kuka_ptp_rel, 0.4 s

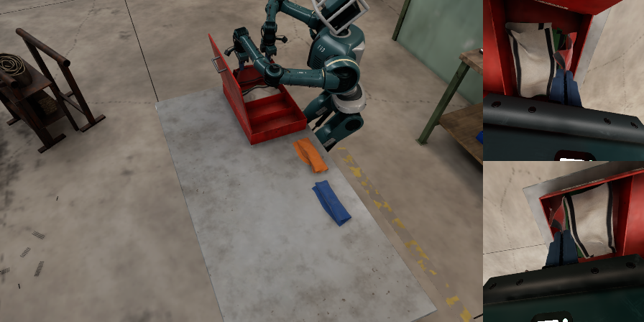R joints 103 32 -89 117 101 -96 64, 369 -97 179, 3 -7 -100, -34 94 -8, 2. L joints 93 3 -80 66 90 -97 -97, 514 -44 178, 2 -7 -100, 33 -94 7, 2. Torso joints 334. Base. Camera 471 1518 1319, 3 -62 -78, -100 -1 -3

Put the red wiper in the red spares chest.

R: PTP_REL {A1 -2.47, A2 -1.66, A3 -3.27, A4 0.84, A5 -4.80, A6 0.85, A7 1.84}
R: GRIP(0.0)
L: PTP_REL {A1 -3.82, A2 2.43, A3 -0.40, A4 3.97, A5 -2.42, A6 4.54, A7 1.12}
L: GRIP(0.0)
